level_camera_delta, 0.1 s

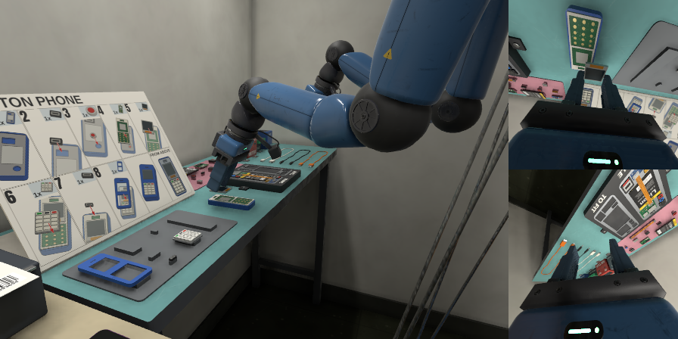R 163 124 992, -30 91 30, -89 -15 -44, 58. L -84 223 732, -40 90 16, -37 0 -93, 34. Base. Camera 284, 0 25 97, 100 -1 0

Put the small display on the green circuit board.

R500500500 L512506519501500500498 B500500500
